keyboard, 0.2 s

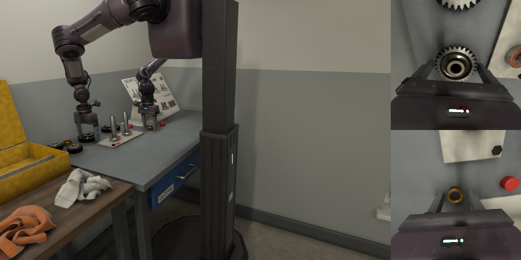R -256 415 1285, 0 100 0, -89 0 45, 59. L -529 414 1130, 0 100 0, 89 0 -46, 108. Base. Camera 1237, 0 32 95, 100 1 0

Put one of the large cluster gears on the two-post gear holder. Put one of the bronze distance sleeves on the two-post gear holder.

-
